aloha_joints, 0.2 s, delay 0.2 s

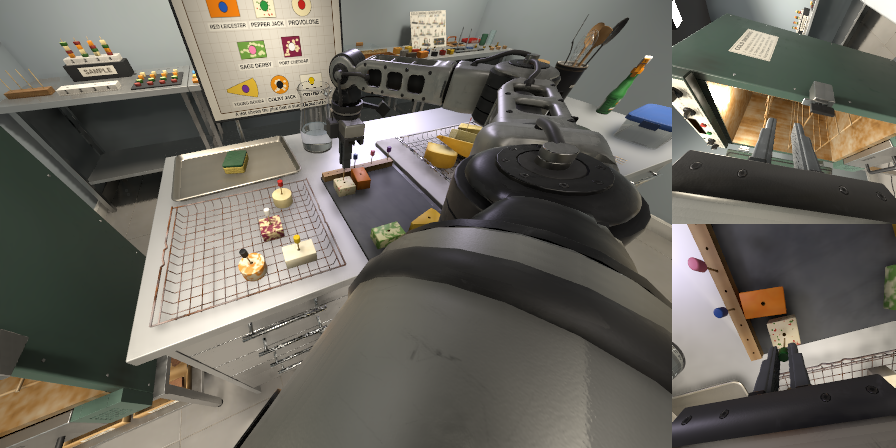R joints 84 85 -84 92 -91 89 132, 383 -504 109, 1 0 -100, -82 57 0, 13. L joints 7 63 -57 142 124 69 4, 398 215 140, 100 0 0, 0 0 -100, 22. Torso joints 470. Base. Head -54 48. Camera 87 -64 442, 40 -54 -74, -80 -59 0
[0.124, 1.102, -0.998, 2.472, 2.169, 1.212, 0.077, 0.20, 1.460, 1.491, -1.470, 1.608, -1.581, 1.556, 2.298, 0.12, 0.470, 0.000, 0.000, 0.000, -0.934, 0.833]

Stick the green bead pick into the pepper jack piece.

[0.124, 1.102, -0.998, 2.472, 2.168, 1.212, 0.077, 0.20, 1.436, 1.497, -1.481, 1.606, -1.584, 1.521, 2.290, 0.09, 0.470, 0.000, 0.000, 0.000, -0.934, 0.833]
